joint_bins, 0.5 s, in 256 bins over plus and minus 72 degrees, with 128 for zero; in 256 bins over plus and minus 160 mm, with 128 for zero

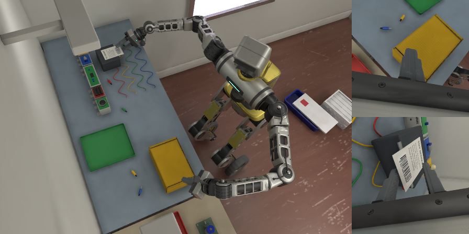R joints 127 124 -122 92 -81 30 -123, 366 -658 92, 88 -17 -44, 43 -9 90, 44. L joints 84 54 -72 78 -61 67 -47, 569 213 204, 30 -70 -65, -92 -39 0, 0. Torso joints 338. Base. Camera 921 477 1575, -33 -35 -88, -80 60 6

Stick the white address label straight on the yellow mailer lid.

128 128 128 128 128 128 128 0 128 128 128 128 128 128 128 0 128 128 128 128
